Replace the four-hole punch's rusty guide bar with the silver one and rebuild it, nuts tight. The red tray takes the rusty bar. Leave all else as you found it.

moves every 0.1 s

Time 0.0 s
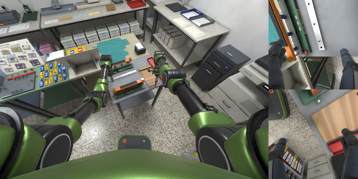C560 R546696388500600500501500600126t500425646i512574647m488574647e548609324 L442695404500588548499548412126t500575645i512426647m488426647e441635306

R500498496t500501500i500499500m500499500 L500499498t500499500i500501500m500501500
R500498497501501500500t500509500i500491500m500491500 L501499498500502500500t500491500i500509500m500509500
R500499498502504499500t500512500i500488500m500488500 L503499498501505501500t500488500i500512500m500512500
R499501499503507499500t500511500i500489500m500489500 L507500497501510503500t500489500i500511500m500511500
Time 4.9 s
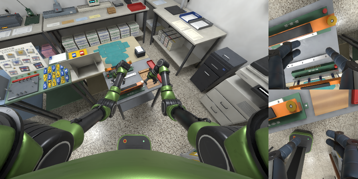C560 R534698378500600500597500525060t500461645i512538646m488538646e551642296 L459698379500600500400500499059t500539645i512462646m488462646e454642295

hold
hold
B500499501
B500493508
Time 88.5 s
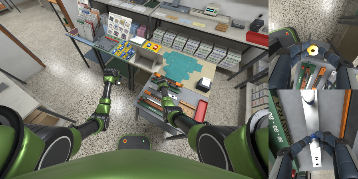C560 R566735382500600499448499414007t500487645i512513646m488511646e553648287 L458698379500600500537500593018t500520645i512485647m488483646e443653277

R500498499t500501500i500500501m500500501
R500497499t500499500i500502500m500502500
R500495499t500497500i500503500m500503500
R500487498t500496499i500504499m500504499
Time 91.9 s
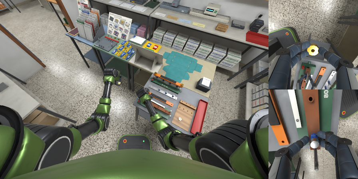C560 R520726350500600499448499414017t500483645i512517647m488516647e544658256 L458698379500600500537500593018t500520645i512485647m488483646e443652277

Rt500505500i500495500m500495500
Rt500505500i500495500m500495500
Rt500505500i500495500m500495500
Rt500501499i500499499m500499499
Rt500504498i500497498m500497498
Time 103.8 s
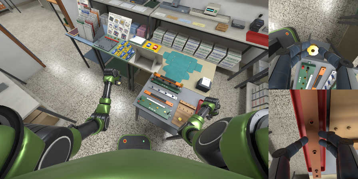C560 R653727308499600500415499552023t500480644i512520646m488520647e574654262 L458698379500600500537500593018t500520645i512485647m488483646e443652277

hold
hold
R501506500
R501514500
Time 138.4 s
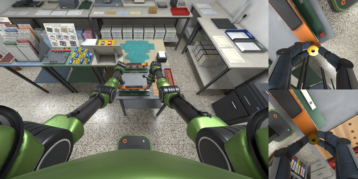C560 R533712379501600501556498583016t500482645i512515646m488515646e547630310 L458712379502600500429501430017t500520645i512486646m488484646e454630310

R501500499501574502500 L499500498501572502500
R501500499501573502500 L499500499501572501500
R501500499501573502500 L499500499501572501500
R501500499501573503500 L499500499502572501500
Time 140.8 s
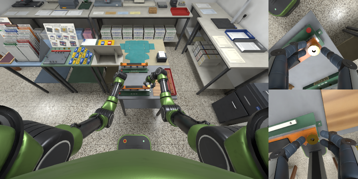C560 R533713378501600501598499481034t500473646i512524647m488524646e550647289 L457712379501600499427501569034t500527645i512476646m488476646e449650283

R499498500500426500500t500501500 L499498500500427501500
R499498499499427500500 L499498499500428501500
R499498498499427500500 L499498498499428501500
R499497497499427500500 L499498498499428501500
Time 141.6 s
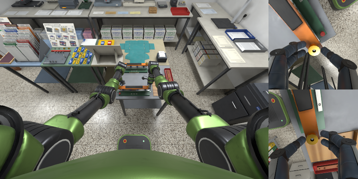C560 R533713379499600502501498600035t500474646i512525647m488525647e543624314 L457713379500600501443500418034t500526645i512475646m488475646e453628310

R500497496499426498500 L498497496499428500500
R500497496500426498500 L499497496499427499500
R501498496500426498500 L499497496499427499500
R501498497501426498500 L500497497500427499500
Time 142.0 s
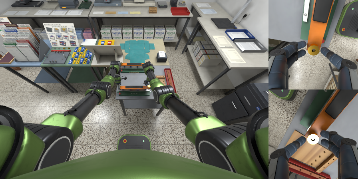C560 R533712378498600500427498569035t500474646i512525647m488525647e538628310 L457712378499600500520500402034t500526645i512475646m488475646e448624315

R501499498501426498500 L500498497500428499500
R501499499501426498500 L501498498500428499500
R501499499501426498500 L501499498501428498500
R501499499502425498500 L501499498501427498500
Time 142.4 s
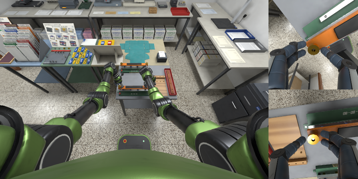C560 R534712378499600499400498493035t500474646i512525647m488525647e537640296 L457712378499600499584501446034t500526645i512475646m488475646e442635305

R501499499502425498500 L501499498501427499500
R502498499502426499500 L501498499501427499500
R502498499502426499500 L502498499501428499500
R501499500502427500500 L501499499501429499500
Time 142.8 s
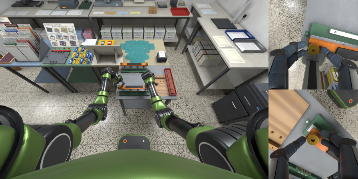C560 R534712378500600498438499422035t500474646i512525647m488525647e541649282 L457712379499600498597501524034t500526645i512475646m488475646e440646290

R501499500503431500500 L501499500502429499500
R501498502503449500500 L501499500502429500500
L501498500502431500500
R500498501502488501500 L501498501503449500500
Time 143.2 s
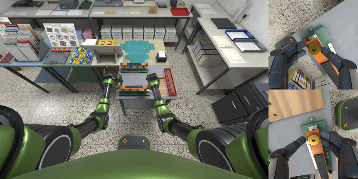C560 R534712379501600500487500401035t500474646i512525647m488525647e545653276 L457712379500600498552501586034t500526645i512475646m488475646e442652279

L501498501503470500500
hold
hold
hold
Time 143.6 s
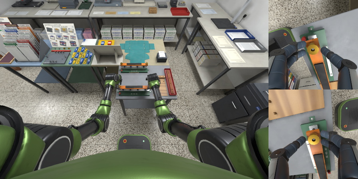C560 R534712379500600501489501401035t500474646i512525647m488525647e545653275 L458712379501600500536499593034t500526645i512475646m488475646e443653276

L500499499
Rt500505500i500495500m500494500 Lt500496500i500504500m500504500
hold
Rt500505500i500495500m500494500 Li500504500m500504500
Rt500505500i500495500m500494500 Lt500496500i500504500m500504500
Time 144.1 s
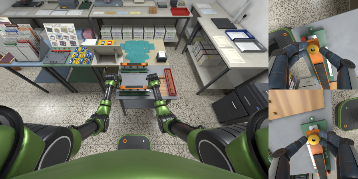C560 R534712379500600501488501401025t500478646i512521647m488520647e545653275 L457712379500600500536499593027t500523645i512479646m488479646e443653276

Rt500505500i500495500m500494500 Lt500496500i500504500m500504500
Rt500505500i500495500m500494500 Li500504500m500504500
Rt500500499i500495500m500499499 Lt500496500i500504500m500504500
Rt500504498i500498499m500496498 Lt500501500i500505500m500504500
Rt500510496i500494497m500491496 Lt500498500i500502500m500501500
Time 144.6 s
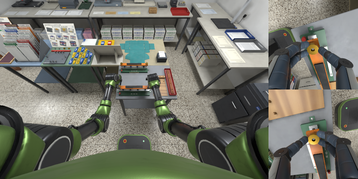C560 R534712379500600501488501401020t500480645i512516647m488518647e545653275 L457712379500600500536499593020t500520645i512483647m488483647e443653276

Rt500516494i500490496m500487495 Lt500492497i500506498m500505498
Rt500513496i500492497m500490497 Lt500485494i500509496m500509496
Rm500490497 Lt500484493i500511495m500511495
R500499498500509500500t500511496 L500499499500510500500t500485494i500512495m500512496
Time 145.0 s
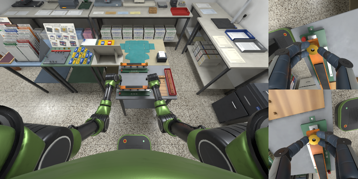C560 R534712379500600501488501401017t500482645i512516646m488517647e545653275 L457712379500600500537500593017t500518644i512484646m488484646e443653276

R500499498500529500500 L500499498500531500500
R500499498500548500500 L500499498500551500500i500512496
R500499498500562500500t500513495i500492497m500488496 L500499498500565500500m500511496
R500499498500568500500t500515495i500490497m500487496 L500499498500571499500
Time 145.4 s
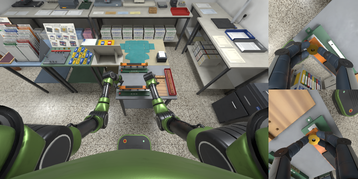C560 R534712378499600500441499419017t500482645i512516646m488517647e543651278 L457712379499600500579501561017t500518644i512484646m488485646e441651280

R500499499500570500500t500516493i500489496m500486495 L500499498500574499500
R500499499500570499500 L500499499500575499500
R500499499500570499500t500516494 L500499499500575499500
R500499499500570499500 L500499499499575499500
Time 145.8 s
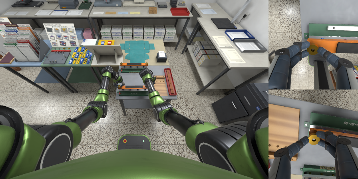C560 R534712379499600501401499484017t500482645i512515646m488516647e538645290 L457712379499600501599501483017t500518644i512484646m488484646e440644294

R500499499499571500500 L500499499499574499500
R500499499499571500500 L500499499499574499500
R500499499499571500500 L500498499499574499500
R500499499499570500500 L500498499498575500500
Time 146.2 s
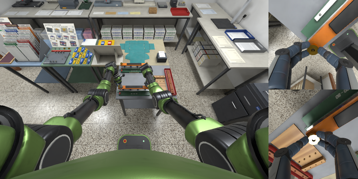C560 R534712379500600502419499559017t500482645i512515646m488516647e537634305 L457712379500600501555501416017t500518644i512485646m488485646e443632309

R501499499499570501500 L500498498498575500500
R501499499499570501500 L500498498499575501500
R501498499499571502500 L500498498499575501500
R501498499499571502500 L500499498500575501500
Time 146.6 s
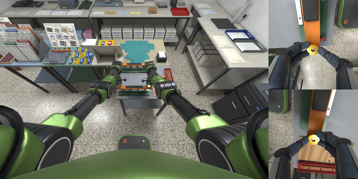C560 R534712379501600502484498599017t500482645i512515646m488516647e540623315 L457712379501600501475501403017t500518644i512485646m488485646e450623316

R501499499500571502500 L500499498500574501500
R501499499500571502500 L500499498500574501500
R501499499500571502500 L500499498500574502500
R501499499500571502500 L500499498501575502500
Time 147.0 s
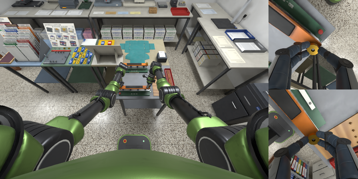C560 R533712378501600501559498581017t500482645i512515646m488516647e547629311 L457712379502600500412501452017t500518644i512485646m488485646e454633307

R501499499500571502500 L500499499501575502500
R501499499501571502500 L500499499501575502500
R501499499501571502500 L500499499501575502500
R501499498501571502500 L500499498501575501500
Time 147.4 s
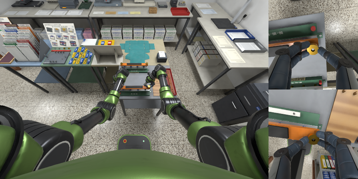C560 R533712379502600500599498516017t500482645i512515646m488516647e550641297 L457712379501600499406501533017t500518644i512484646m488485646e453644292

R501499498501571502500 L500499498502575501500
R501499498502570502500 L500499498502574500500
R501499498502569501500 L500499498502573500500
R501499498502562501500 L500499499502565500500
